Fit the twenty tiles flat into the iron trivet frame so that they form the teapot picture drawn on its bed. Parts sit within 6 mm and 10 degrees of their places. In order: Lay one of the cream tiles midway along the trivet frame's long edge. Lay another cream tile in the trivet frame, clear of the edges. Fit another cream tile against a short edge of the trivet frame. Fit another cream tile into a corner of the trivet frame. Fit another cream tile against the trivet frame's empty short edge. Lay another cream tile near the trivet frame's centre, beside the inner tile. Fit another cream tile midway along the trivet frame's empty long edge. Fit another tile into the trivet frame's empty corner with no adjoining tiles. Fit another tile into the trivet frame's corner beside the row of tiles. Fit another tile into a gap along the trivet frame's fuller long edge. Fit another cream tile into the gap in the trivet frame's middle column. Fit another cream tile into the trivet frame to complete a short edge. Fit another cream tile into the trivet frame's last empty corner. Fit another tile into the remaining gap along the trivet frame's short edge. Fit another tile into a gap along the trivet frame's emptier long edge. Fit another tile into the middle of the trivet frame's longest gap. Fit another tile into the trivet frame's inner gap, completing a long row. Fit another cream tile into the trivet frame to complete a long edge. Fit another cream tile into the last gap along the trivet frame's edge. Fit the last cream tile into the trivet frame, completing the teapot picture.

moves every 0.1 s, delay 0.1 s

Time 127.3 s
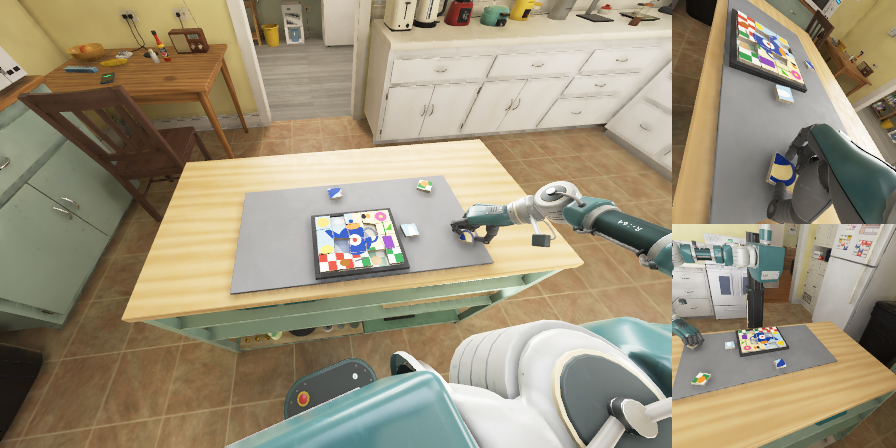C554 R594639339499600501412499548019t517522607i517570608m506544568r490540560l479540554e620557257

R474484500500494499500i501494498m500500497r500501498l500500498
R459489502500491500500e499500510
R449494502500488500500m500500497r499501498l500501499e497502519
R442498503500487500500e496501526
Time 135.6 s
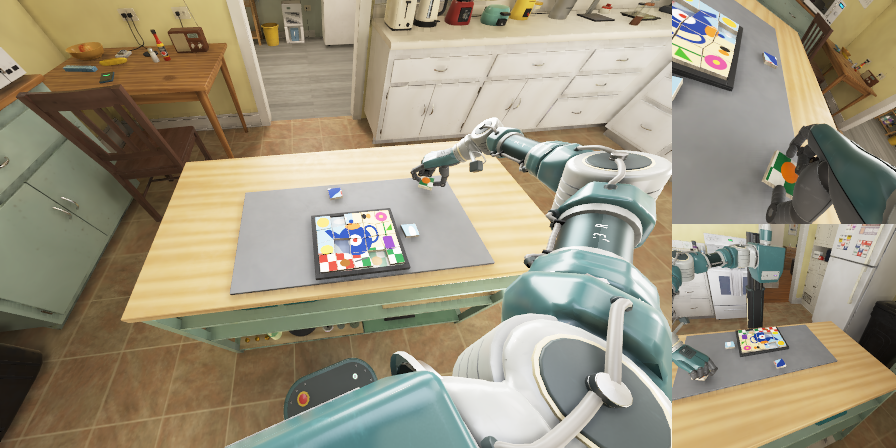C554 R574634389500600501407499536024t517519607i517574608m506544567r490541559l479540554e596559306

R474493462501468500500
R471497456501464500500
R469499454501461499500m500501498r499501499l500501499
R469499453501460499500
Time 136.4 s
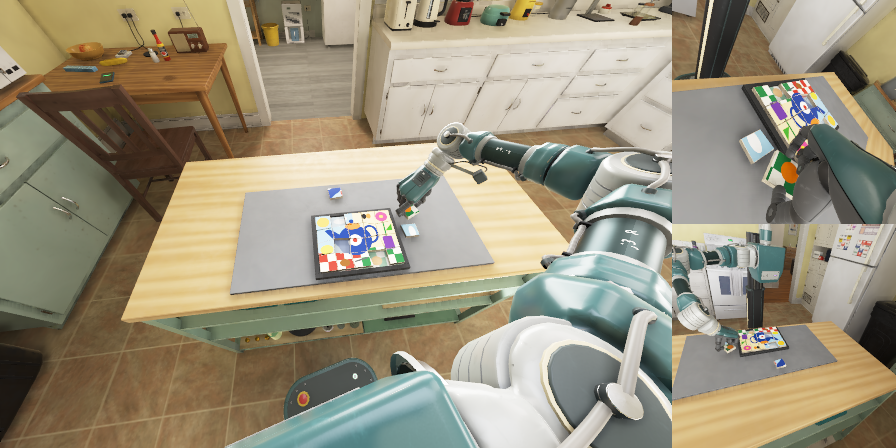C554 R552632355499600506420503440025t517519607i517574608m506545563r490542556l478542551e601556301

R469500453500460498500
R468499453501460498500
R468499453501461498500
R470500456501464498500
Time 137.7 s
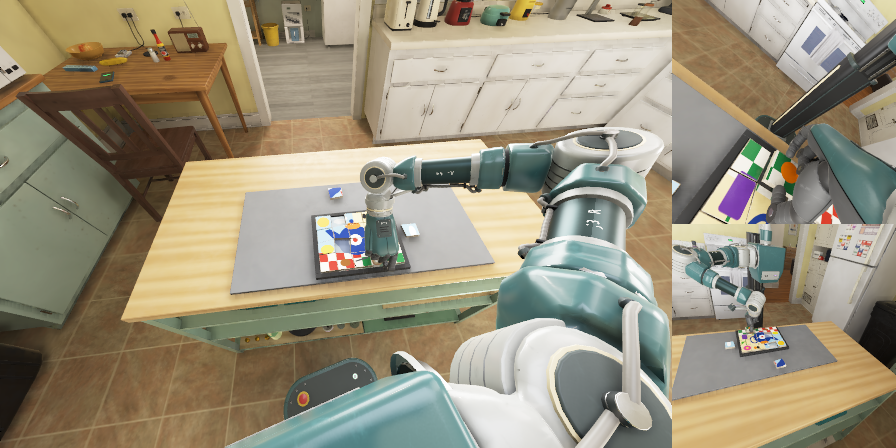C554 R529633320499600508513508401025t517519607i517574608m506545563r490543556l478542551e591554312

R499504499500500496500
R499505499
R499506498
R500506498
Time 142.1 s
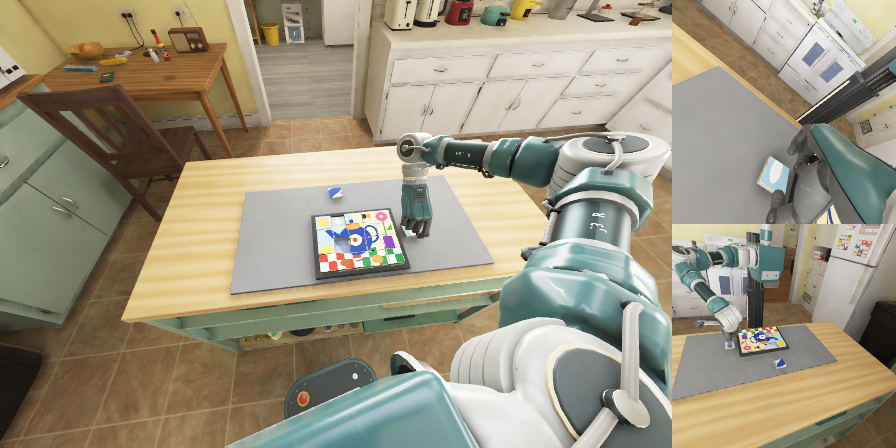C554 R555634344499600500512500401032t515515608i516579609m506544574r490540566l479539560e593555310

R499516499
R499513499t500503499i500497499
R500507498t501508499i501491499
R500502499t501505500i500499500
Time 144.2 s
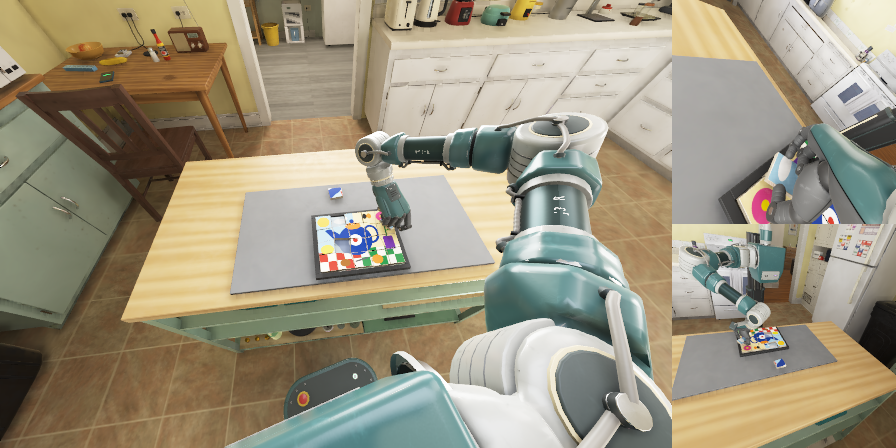C554 R536633347499600501561501421022t517520607i517572608m506544565r490541557l479541552e579554320

R453500505500461500500
R453499506500461500500
R453499506500461500500
R455500505501463500500
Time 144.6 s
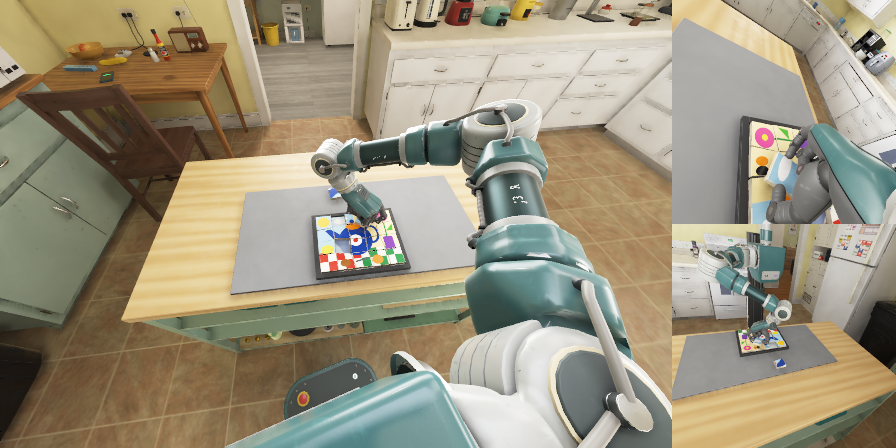C554 R517633350499600500594501465023t517520607i517572608m506545563r490542556l478541551e562553327

R459501504501467500500
R468501503501474500500
R477501502500481500500
R488501501500490500500
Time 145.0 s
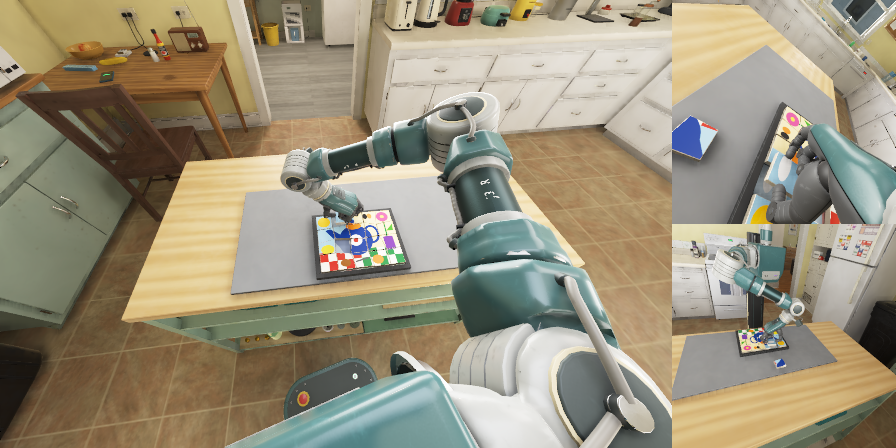C554 R504633352500600500600500504023t517520607i517572608m506545563r490542556l478541551e549552330

hold
hold
hold
hold
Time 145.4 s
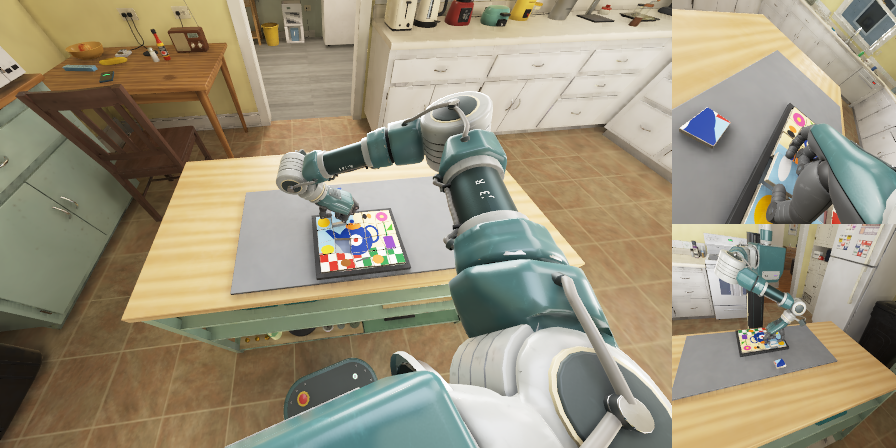C554 R501634352500600500599500513023t517520607i517572608m506545563r490542556l478541551e547552331

hold
R499501498502500501500
R500503498504500501500e499498500
R500505498
R499505499
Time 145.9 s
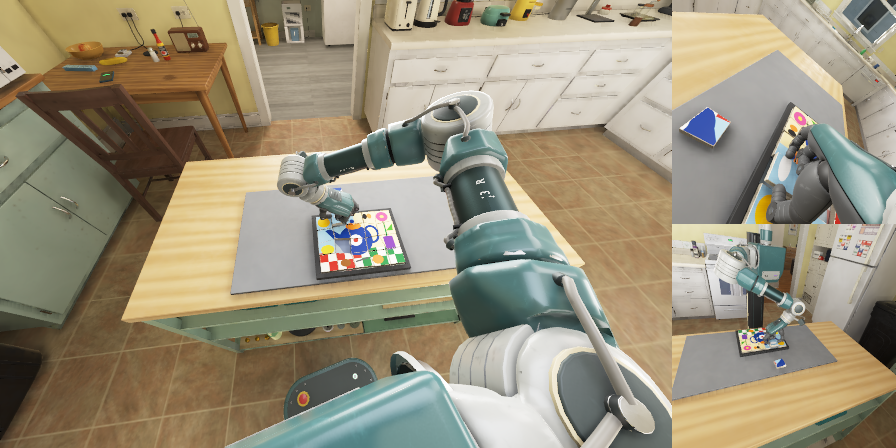C554 R501635352499600503599501513023t517520607i517572608m506545563r490542556l478541551e547552331

R499505499
R500505499
R500504498
hold
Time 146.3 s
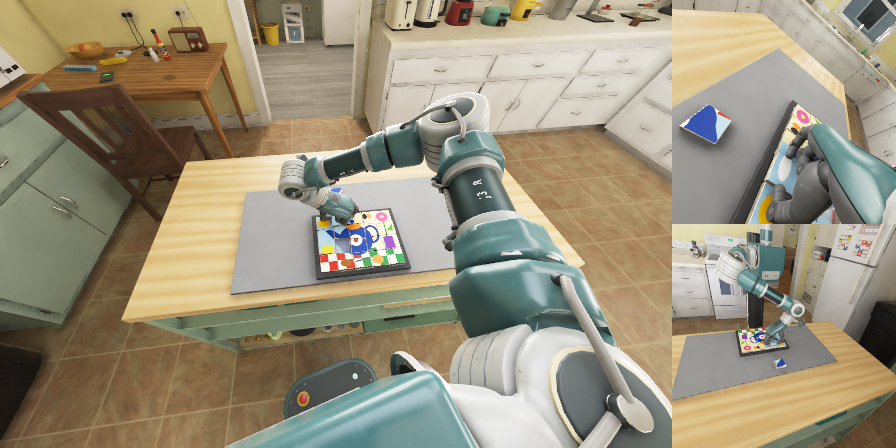C554 R501637352499600503599501513023t517520607i517572608m506545563r490542556l478541551e546553331

R499500499
hold
Rr500501500
Rt500502499i500497499
Rt500499500i500501500r500499500
Rr500499500
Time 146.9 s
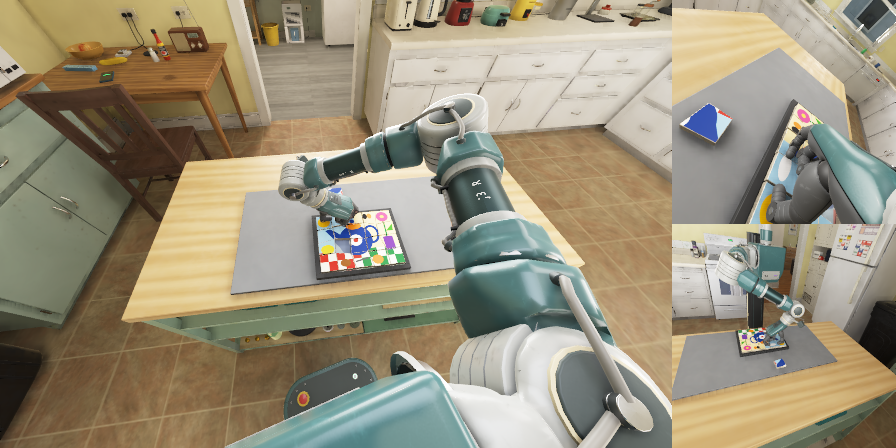C554 R501637352499600504599501513023t517520607i517572608m506545563r490542556l478541551e546553331

Rt500498500i500502500
Rt499497500i499504500m500499504r500499502l500499502
Rm500499507r500499506l500499503
hold
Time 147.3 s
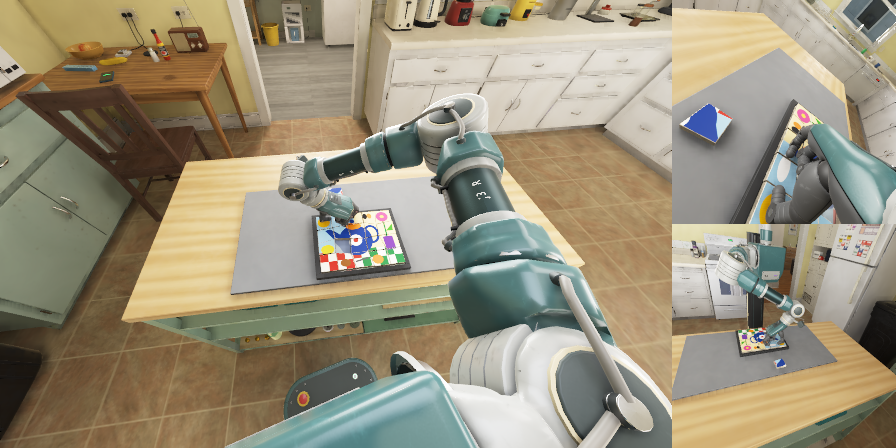C554 R501637352499600504599501513026t517518607i517574608m506544564r490541557l478541552e546553331

Rm500500504
R500497499r500500502l500500502
R500493499r500500501
R499490506t499497502i499503502m500500502r500500502
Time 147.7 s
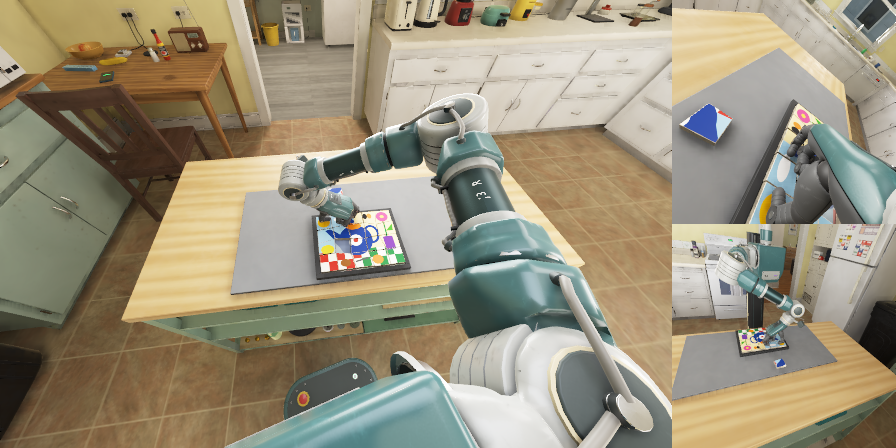C554 R501637352499600504599501513028t516517607i516576608m506544570r490540562l478540555e546553331

R498488517500499499500r500500502l501500502
R497490531499498499500m500500503r500500502
R496493542499497500500i500501500r500500502
R496498548499497500500l500500502
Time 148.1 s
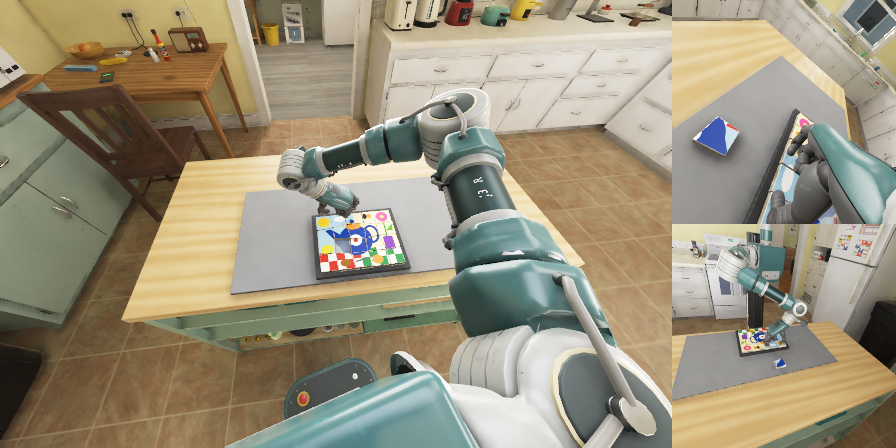C554 R500633359500600503599500515032t515514609i515579610m506543573r490540565l478540557e545551331

R495502548499497500500
R496506541
R497509531500498500500l500499501
R499508518
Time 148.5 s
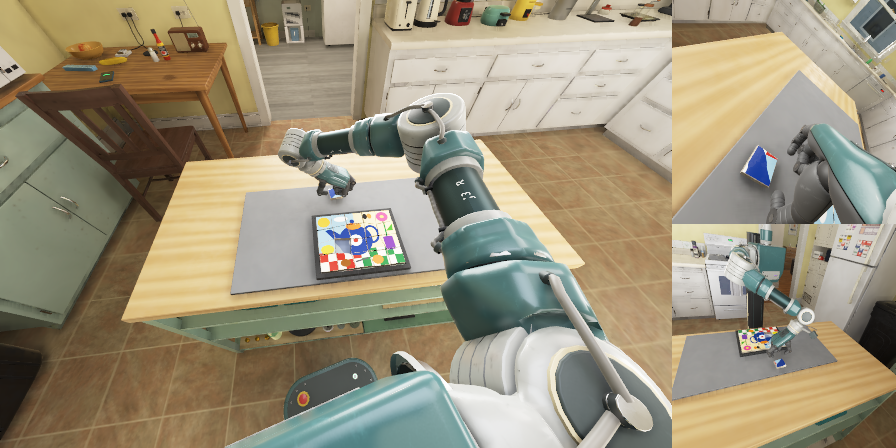C554 R499634378499600501598501518032t515514609i515580610m506543574r490540566l478540559e537554331

R499504507
Rl501500500
hold
hold
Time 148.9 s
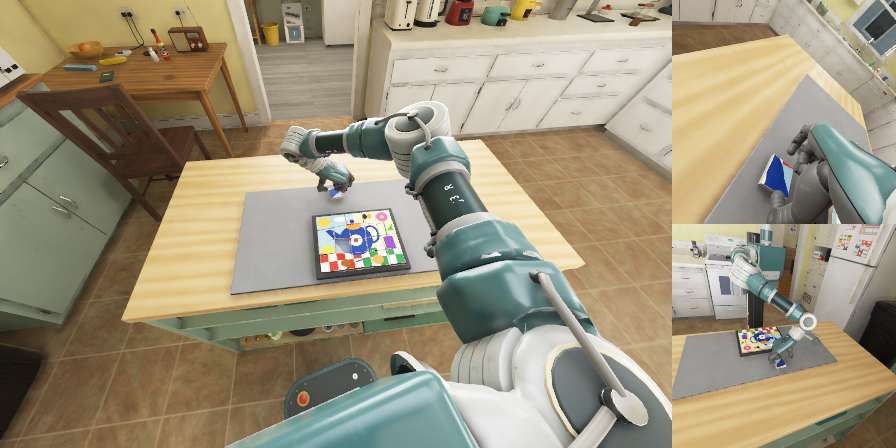C554 R498636383499600500598500519032t515514609i515580610m506544574r490540566l478539560e534556331

R500502499
R499506499
R499510498
R499510498t500501499i500500499
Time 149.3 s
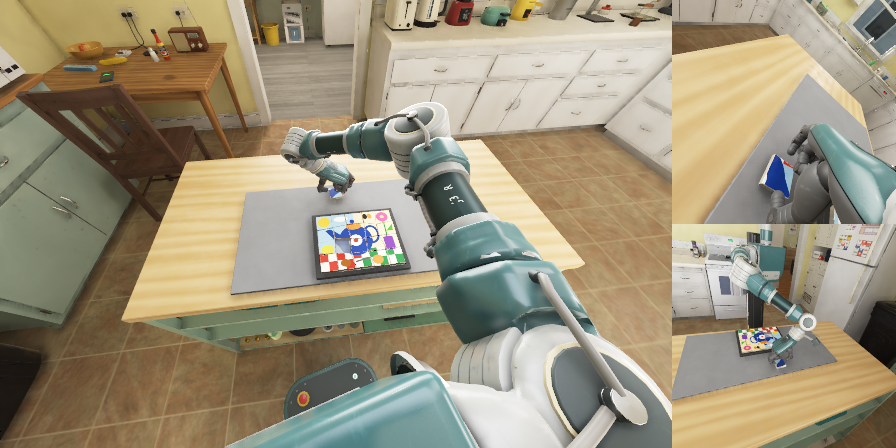C554 R498637383499600501598500519032t515514609i515580610m506544574r490540566l479539559e533557331

R500507498t501505498i501494498
Rt501505498i501495498
hold
Rt501504499i501495499
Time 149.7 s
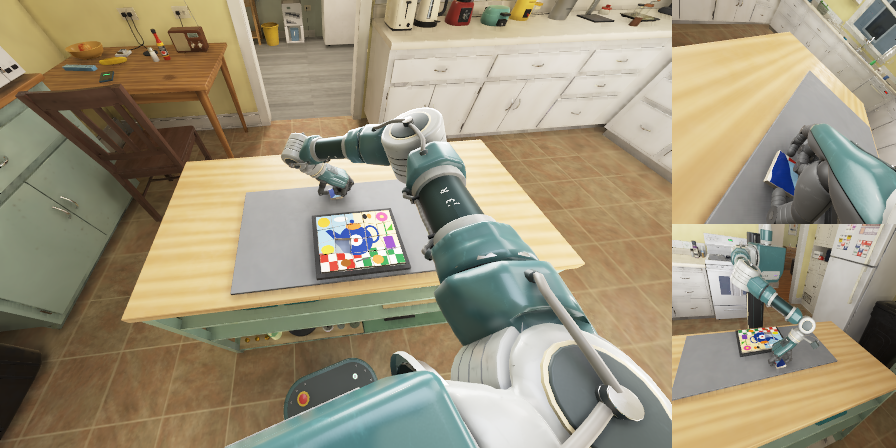C554 R498640383499600501598500519027t516518607i516575608m506544574r490540566l479539559e533559331

Rt501504500i501495500
Rt500499500i500499500
Rt500502499i500498499m500500499r500500499l500500499
Rt500504498i500496498m500500497r500500497l500500497
R499494499
R499485499t500505499i501495499m500500497r500500497
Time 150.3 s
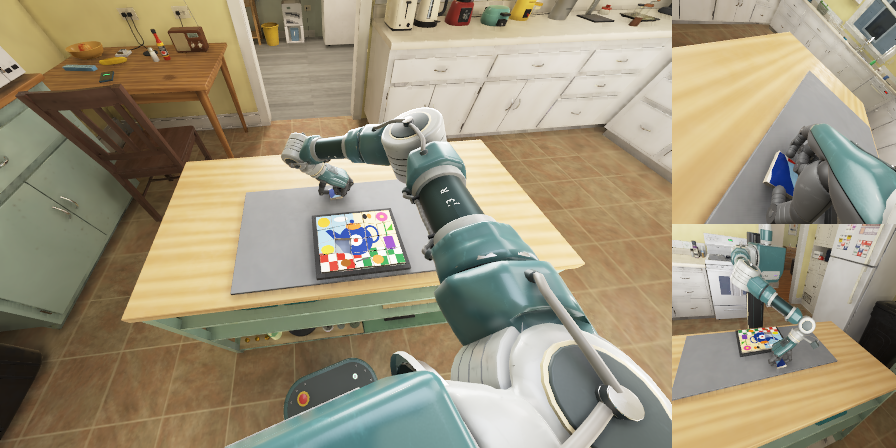C554 R498640383499600501598500519025t516519607i516574607m506544573r490540565l479539558e533559331

R500480494500504500500m500500497r500500497l501501498
R501482486500511500500m500500497l501501498
R502488477500521500500m500500497r500500497l501501498
R503493469500529500500m500500497l500500498
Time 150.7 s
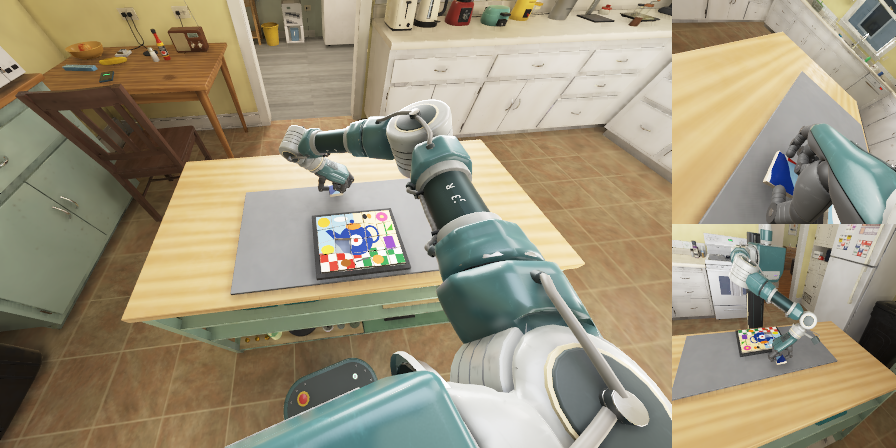C554 R498634381499600501599501513024t516519607i517574608m506544569r490540561l479540555e534555331

R504497463499533500500m500500497r500501497l500500498
R504499460499536500500e508499500
R504499459499537500500m500500497r500501498l500501498e511497500
R504499459500538500500e516498500
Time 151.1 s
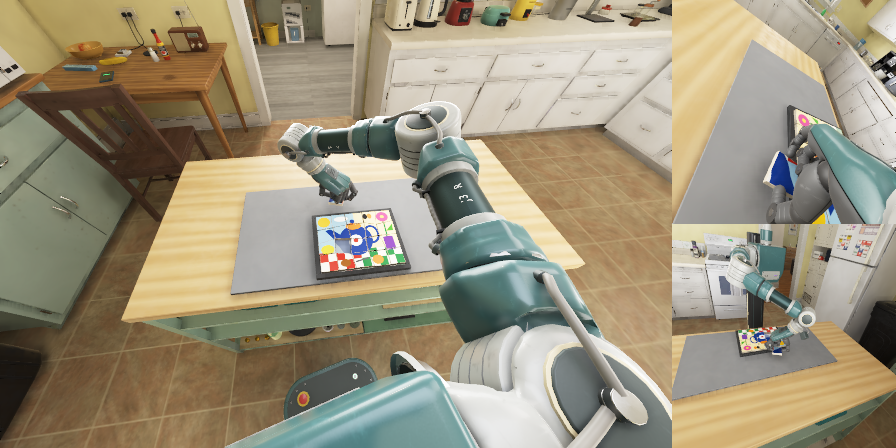C554 R500632367499600501595501469024t516519607i517574608m506544565r490541558l479541553e538555331

R504500459499538500500e524503498
R505500459499538500500m500501499r500501499
R504500459499538500500
R504500459500538500500
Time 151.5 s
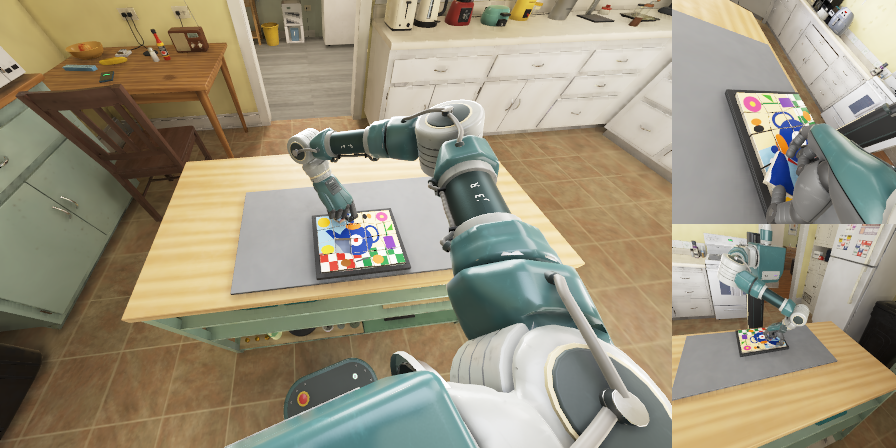C554 R502632351500600501566501425025t516519607i517574608m506544563r490541557l478541552e547555331

R504500460500537500500r499501499
R504501462499535500500
R503502469499529501500
R502503476499522501500
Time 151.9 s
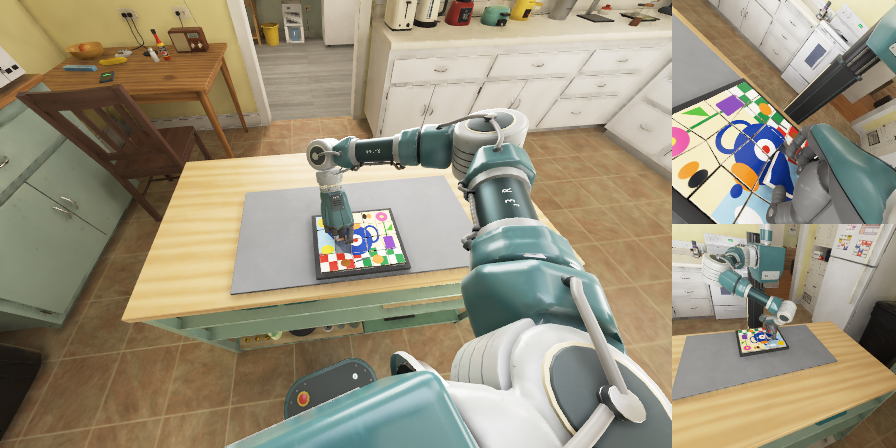C554 R504633336501600501521501402025t516519607i517574608m506545563r490542556l478541551e562557327

R501502485500513501500
R500501493500506500500
R499500498
hold
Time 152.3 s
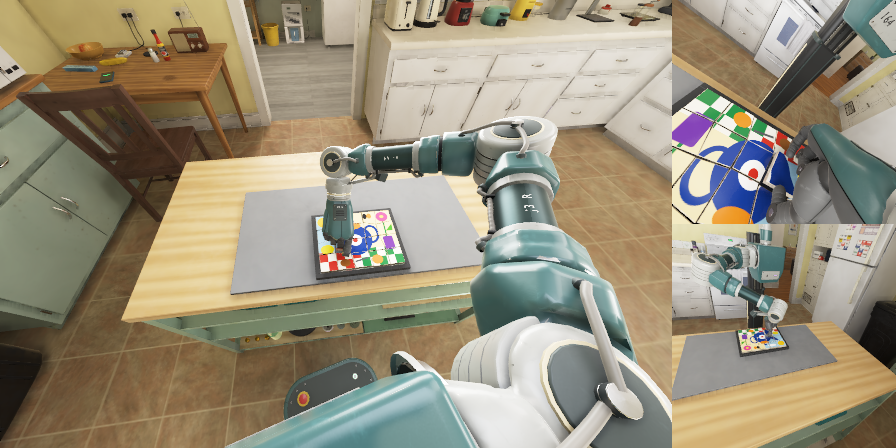C554 R504633329500600500500500400025t516519607i517574608m506545563r490542556l478541551e569558325

hold
R499501499500500499500
R499503499500500497500
R498504499500500497500
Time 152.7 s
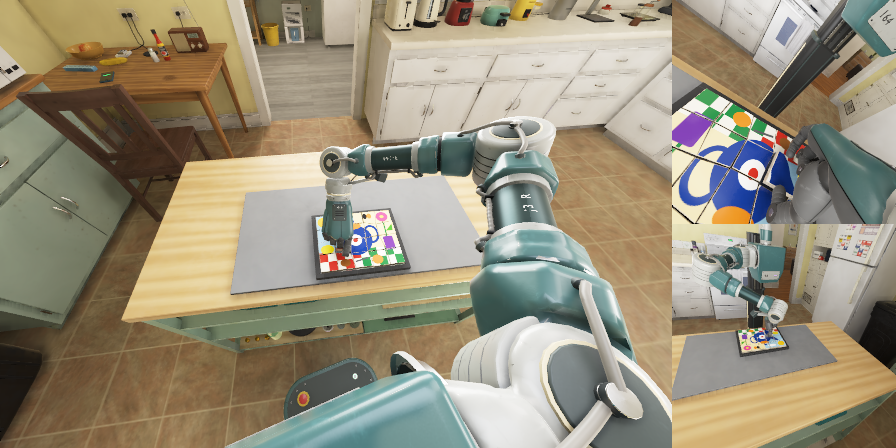C554 R504634329501600500499500400025t516519607i517574608m506545563r490542556l478541551e569558325

R499505499
R500506499
R500506498
R499505499
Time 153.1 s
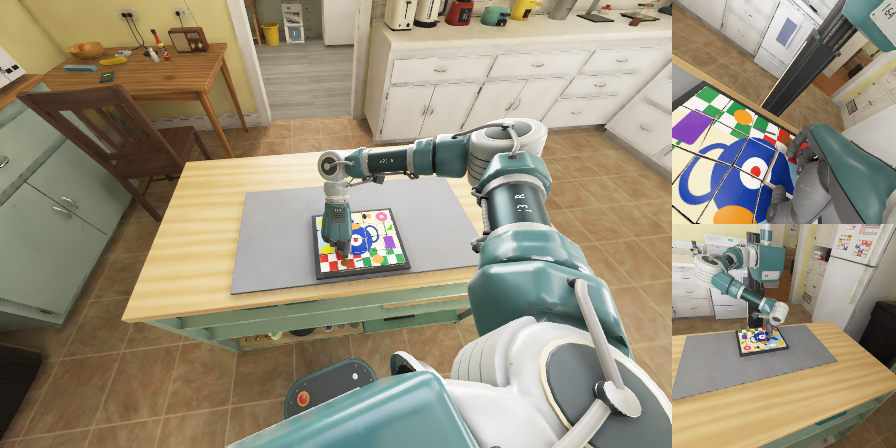C554 R504636329503600500499500400025t516519607i517574608m506545563r490542556l478541551e567559325

R499503499
hold
hold
Rt500504499i500496499
Rt500501500i500499500
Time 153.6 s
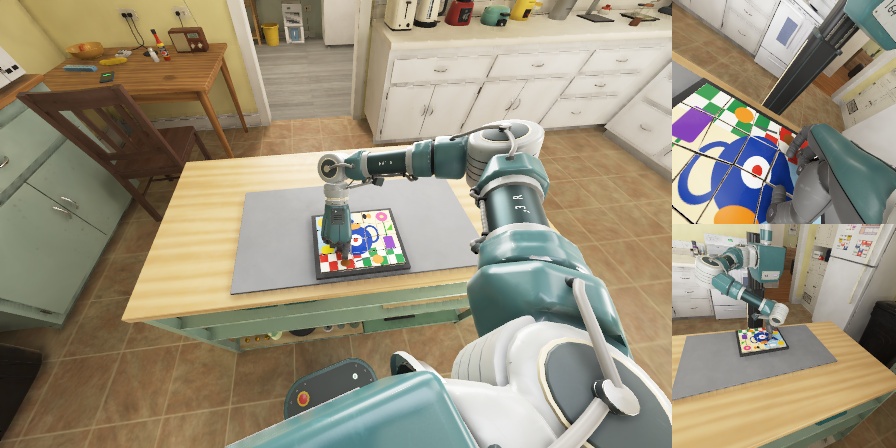C554 R504638329503600500499500400025t516519607i517574608m506545563r490542556l478541551e567560325

Rt500499500i500501500
Rt498498500i500502500
Rt498498501i500503500
Rt500497501i500503500
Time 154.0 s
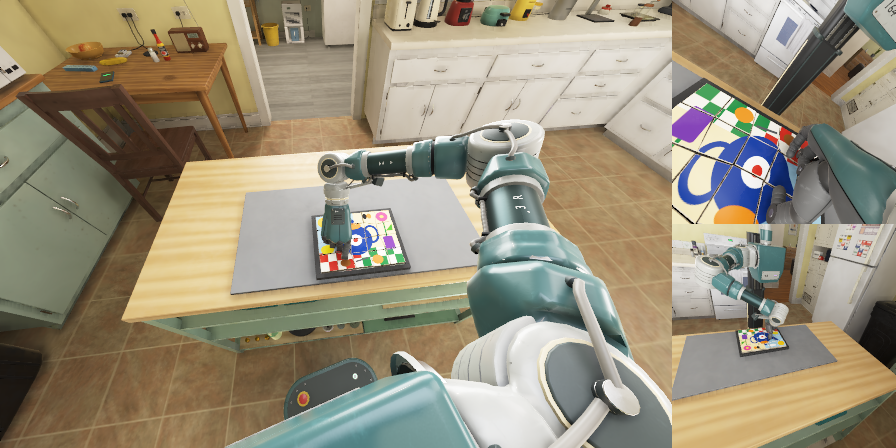C554 R504638329503600500499500400026t516518607i517574608m506545563r490542556l478541551e567560325

Rt500498501
Rt500498501
Rt500498501
R500496499
R502490499t501496502i500501500
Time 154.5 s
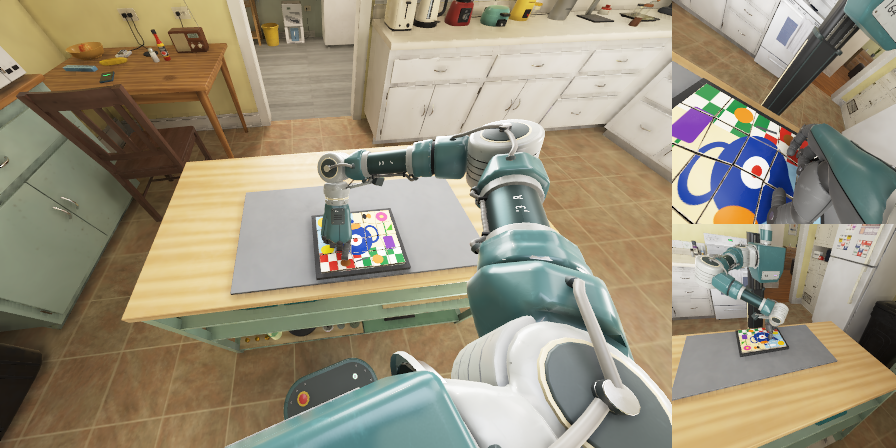C554 R504637329503600500499500400029t515517607i517577608m506545563r490542556l478541551e567560326

R511475497t500492509i498508509m500499505r500498503l500499503
R523461493t500490513i498513517m500499506r500498506
R537455490t500488513i499512515m500500506r500498506
R547457488t501492508m500500506r500500503l501498503
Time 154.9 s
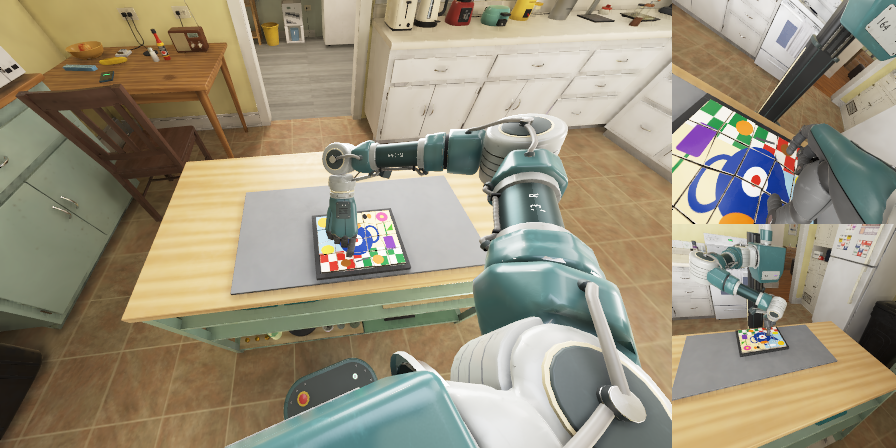C554 R509628328503600500500500400041t515508616i515586618m506544566r490541559l478541554e573555323

R551464487499500499500i500503502m500500506r500500502l501498503
R548471487t500499501r500500502l501499503
R538480490t499499500i500502500
R527487493r500500502l500500502
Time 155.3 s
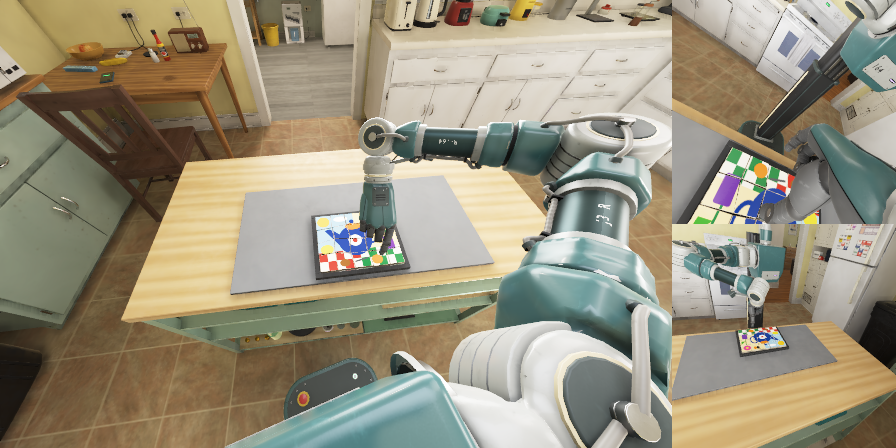C554 R528613324503600500499500400053t516501625i515594626m506544574r490540563l479539557e591550311

R514493496r500500502
hold
Rl500500501
hold
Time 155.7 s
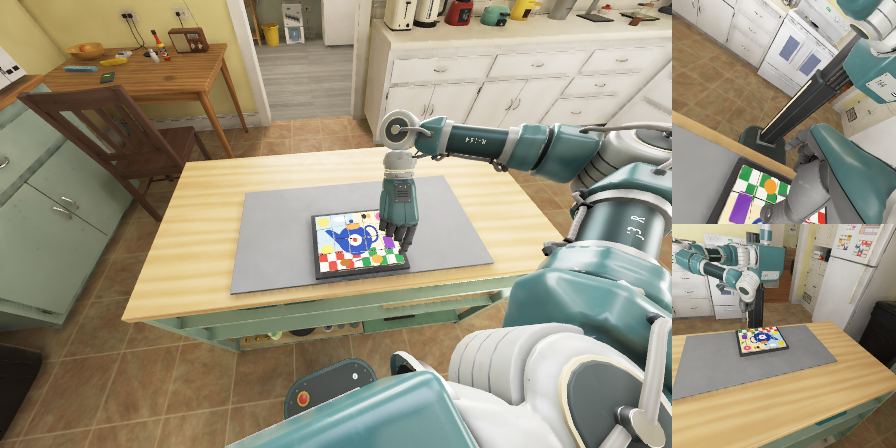C554 R535610322503600500500500400054t515500624i515594625m506544574r490540565l478539559e597550306

hold
hold
hold
hold
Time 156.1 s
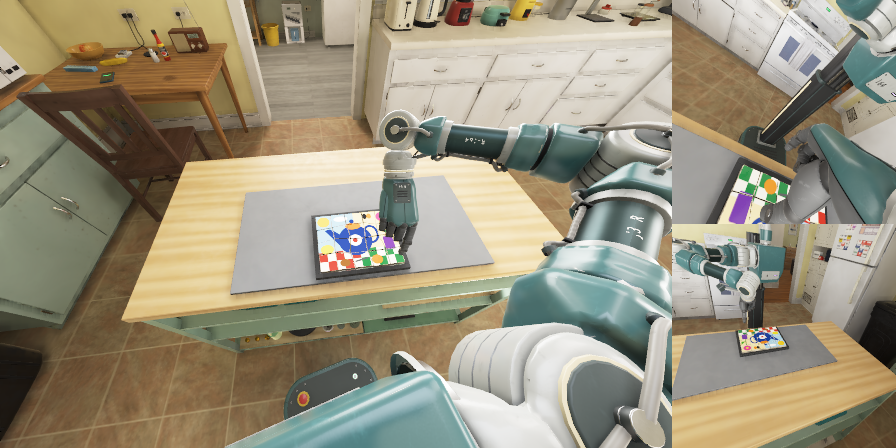C554 R535610322503600500500500400054t515500624i515595625m506544574r490540566l478539559e597550306

hold
hold
hold
hold
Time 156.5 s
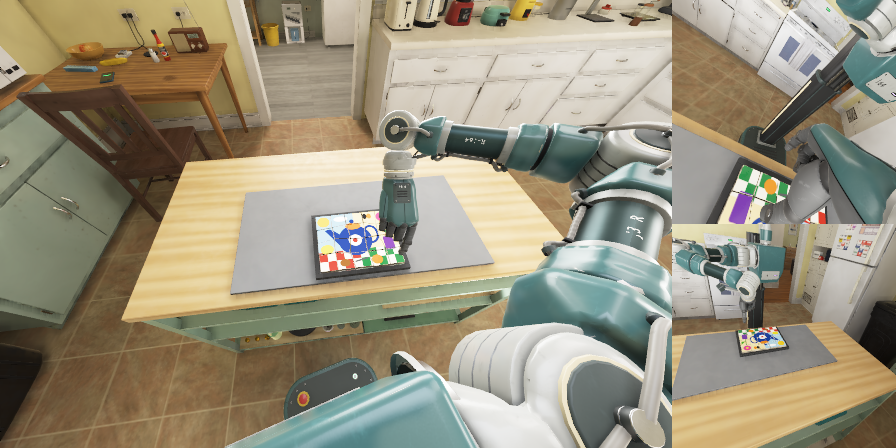C554 R535610322504600500500500400054t515500624i515595625m506544574r490540566l478539559e597550306

done
